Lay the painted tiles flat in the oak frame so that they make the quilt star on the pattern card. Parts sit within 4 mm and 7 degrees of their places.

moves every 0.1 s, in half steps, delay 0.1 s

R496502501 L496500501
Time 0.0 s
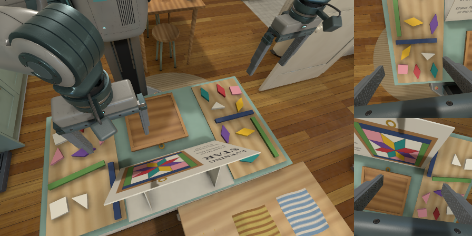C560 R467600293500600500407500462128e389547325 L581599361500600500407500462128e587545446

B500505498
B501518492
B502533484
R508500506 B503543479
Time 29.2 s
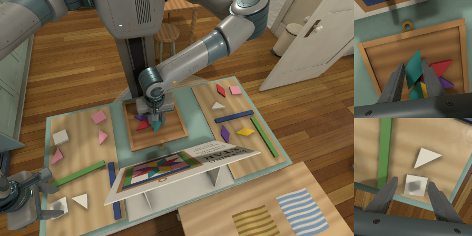C560 R406663260501600501547500412066e364581334 L484663336500600501403501475036e555566377

hold
hold
L501500502500500500500
L501500502
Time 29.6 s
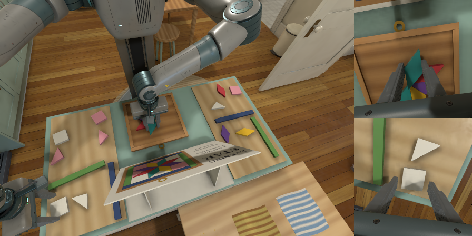C560 R404664257500600501545501411066e367583333 L480666336500600500405500470036e550568375

hold
hold
hold
L503500503
R503498505 L505500503
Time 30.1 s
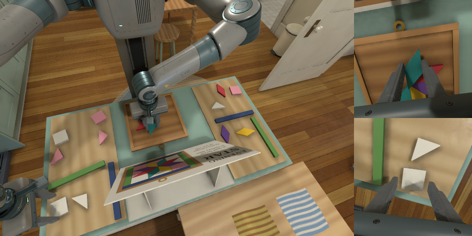C560 R404664257500600501545501411066e367583333 L480665336500600500405500470036e550568375

R503498505 L505502503
L505502503
hold
hold
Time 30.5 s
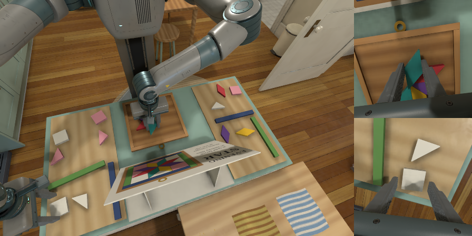C560 R404664257500600500545500411066e367583333 L481666336500600500405500470036e550568375

hold
R503516503 L501514502
R503532503498500499500 L500528500
R503542503 L498534501
R501538504 L496530501
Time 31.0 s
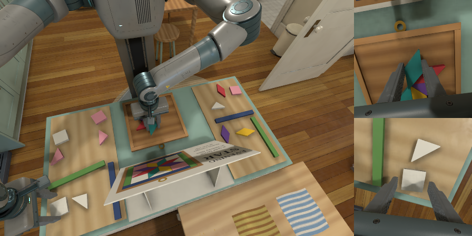C560 R405666257500600500545500411066e368584333 L481667336500600500405500470036e550569375

R501526504 L497522505
R501516504 L497516505
hold
hold
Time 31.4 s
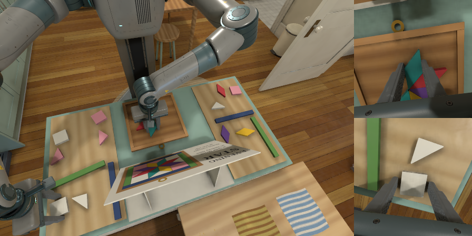C560 R405671257501600500545499411066e367587333 L480671336500600500405500470036e549572374

hold
hold
R501500504500500500460 L503502503500500500514
R501498504500500500460
R501498504500500500460
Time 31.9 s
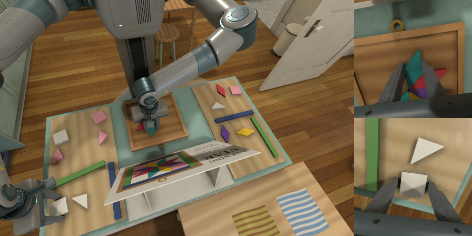C560 R405672257501600500545499411058e367587333 L480672336500600500405500470036e549573374

R501498504500500500490 L501500502
R501488502500500500490 L501490502e496488499
R501470502500500500490 L501470502
R507448512500496500500 L511450511
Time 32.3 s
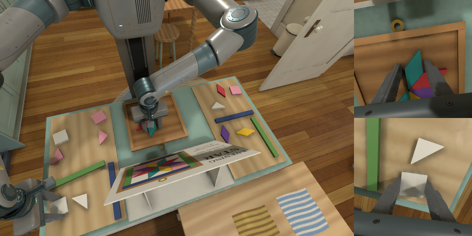C560 R405672257501600500545500411052e367587333 L480672336500600501405500470050e549572374

R518436535500486500500 L530436525498502501500
R534438559499474498500 L556438545500506500500
R548450580501462496500 L580450559500508500500e584456550
R558468594503456495500 L596470574500510500500e595466560
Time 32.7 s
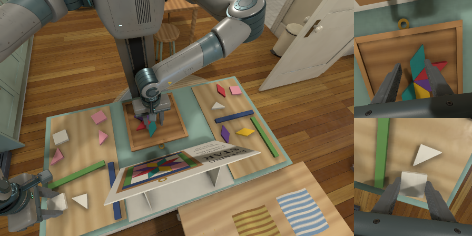C560 R407663261501600499550499414052e363582334 L484663338500600500404500471050e554566377

R564484601503452495500 L604486578500512500500e601478566
R569494602503450495500 L606496579500512500500e600486571
R572500601500450494500 L607500581502512499500e597490576
R574500598500450494500 L607502581502510499500
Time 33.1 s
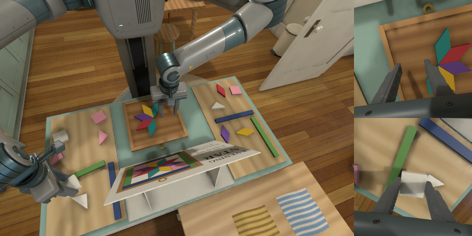C560 R415659273503600500568498426052e356579337 L498659348500600499403500476050e570561387

R574502598500450492500e500494500 L607500581502510499500
R577500595500450494500e508492498 L607500581502510499500
R579500593500450494500 L607502581502512499500
R581502592500450494500 L607502581502512499500
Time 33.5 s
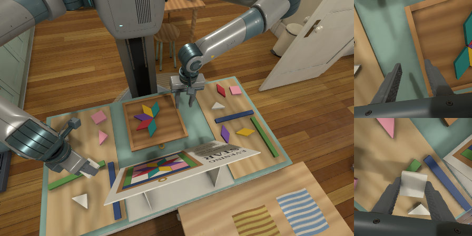C560 R427659289506600501585495448052e355578337 L515659360500600499402499482050e586560401

R582500590500450492500 L607502581499512498500e579502611
R582502590498450492500 L607502581499512498500e572502615
R583500587498450492500 L605502582499510498500e570506624
R585500585498450492500 L604502580502510499500e563508628
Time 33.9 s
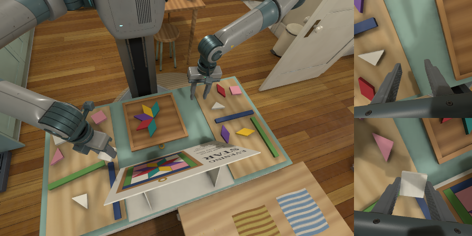C560 R440659303509600502596492474052e358578336 L532659373500600499401500488050e600561419

R588500582498450492500 L604502580502510499500
R590506581498450492500 L604508580502512499500
R590518580496450493500 L604518580502512499500e546544641
R584526573496456493500 L594528574502510499500e537558631
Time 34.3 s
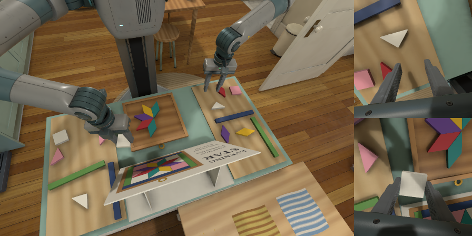C560 R456659317512599504599488505052e366578333 L552659386500600500400500495050e611563441

R572532559496462493500 L579534564501508498500e528552611
R551528542498474494500 L556528545499506498500e514534577
L530518525
R509508510499494498500
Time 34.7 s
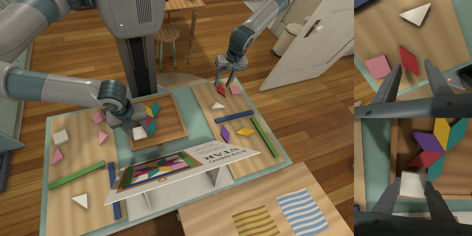C560 R469663327514599505595485527052e376582331 L566663397499600500400499501050e616572461

hold
hold
L499502502
hold
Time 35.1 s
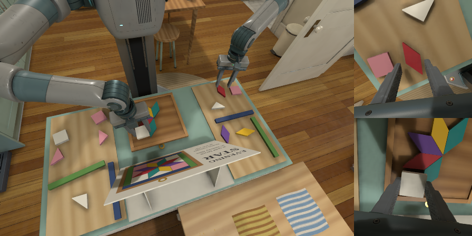C560 R470664328515599505594484530052e377582331 L567664398500600500400500502050e617573463

hold
R496502499 L496500501
R493504498 L494500500
hold
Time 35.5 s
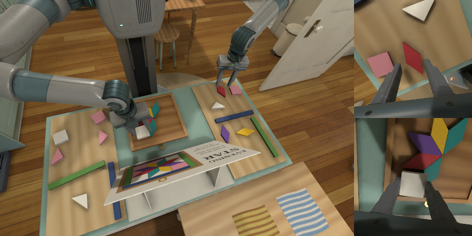C560 R470664328515599505594484530052e377582331 L567664398500600500400500501050e617573463

R494502500
hold
L498502501
hold
hold
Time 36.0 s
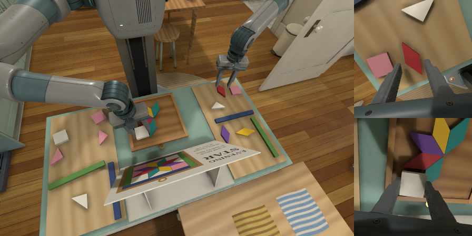C560 R470664328515599505594484530052e376582331 L567664398500600500400500501050e617573462

R499512502 L498514501
R499526502 L498532501
R499534504 L498544501
R500532506 L498544501
R500524506 L498532501
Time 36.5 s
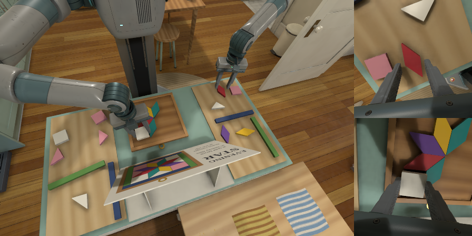C560 R470666328515599505594484530052e377584331 L567667398500600500400500501050e616574461

R500518506 L498520501
hold
hold
hold
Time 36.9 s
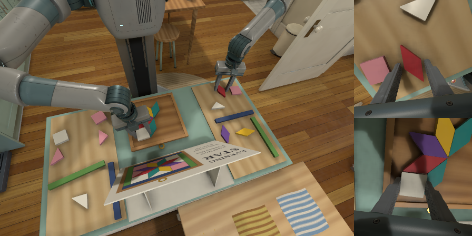C560 R470670329515599505594484530052e377586331 L567672398500600500400500501050e616576460

R499502502499500498510 L499502502500500500460
L499502502500500500460
L499500502500500500460
R498500501500500500500 L498500501500500500490
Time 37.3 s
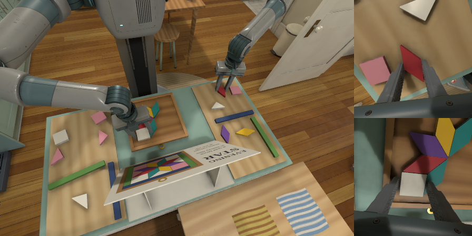C560 R470670329515599505594484530062e377586331 L567672398500600500400500501036e616576460

L498500501500500500490
R496486501497500505500 L498486501500500500490
R494468500497500511500 L496466501
R485450500495500514500 L484444494499506498500
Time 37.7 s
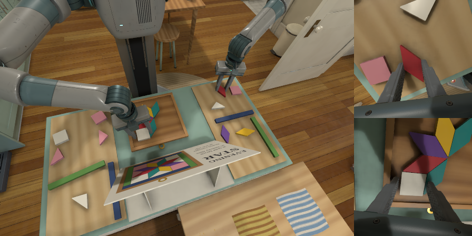C560 R470669329514599504594485530062e377586331 L567672397500600500400500501036e616576460

R475442498 L465432485499516498500e494460471
R460450498498500507500 L440438470500528500500
R445464496 L418452458502538499500
R439480496499502504500 L404472449502544499500
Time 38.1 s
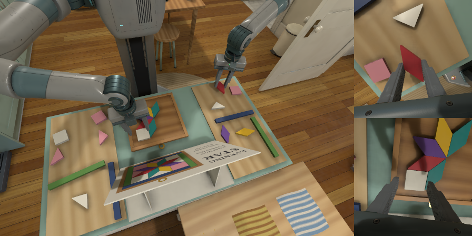C560 R466661329509600502595491530062e377580331 L562662395500600500401500511036e616571457

R434492495499502504500e451482511 L396486445500548500500e461468370
R434498495499502504500 L396496445500548500500e455474369
R434500495499502504500 L397500447501550502500e449480373
R435500497499502504500 L397502447501550502500e442482375
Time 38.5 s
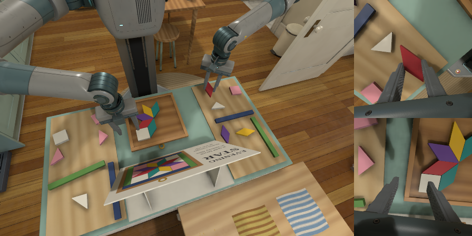C560 R456659328507600502595493529062e369577332 L546659386501600500407501536036e610566437

R435500497 L397502447499548502500
R434502495499502504500 L396502445498548501500
R434502495499502504500 L396500445498548501500
R434502495 L397500447500550500500
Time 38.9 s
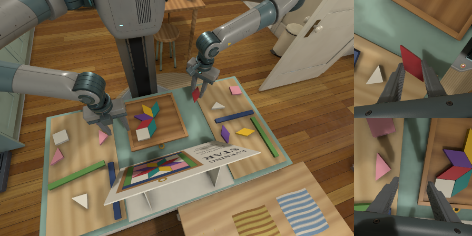C560 R446659327505600501596495528062e361576335 L529659377500600500420500560036e600563418

R434502495499502504500 L397502447500550500500
R435508497497500505500 L399502446498548501500e417496406
R437518496497500505500 L399502446498548501500e417498413
R443528497 L399510446499548502500e414504417
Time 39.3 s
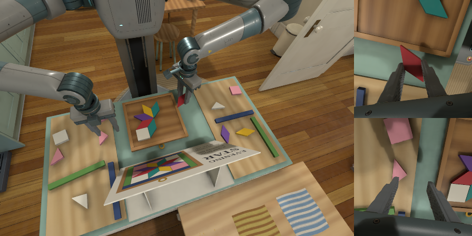C560 R435659326502600500596498528062e352576339 L513659368501600500439500580036e587563401

R454534498499502504500 L399524448501548502500e412518420
R469528500 L409536454501544502500e417526429
L426542462498536501500
L452534476498524501500
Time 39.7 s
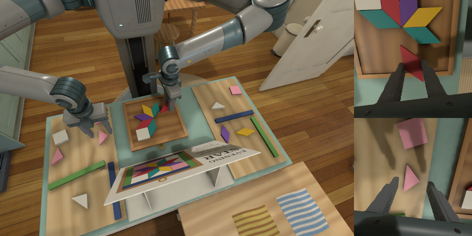C560 R428664325500600500596500527062e347578341 L497663360501600501462499593036e573565388

L476520488
hold
hold
L501502502
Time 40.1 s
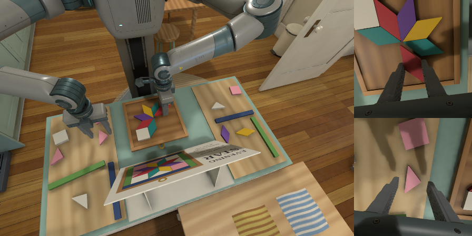C560 R428664325500600500596500527062e346579341 L492666358500600500469500595036e566568383

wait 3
R503500503 L503500503
L505500503
hold
hold
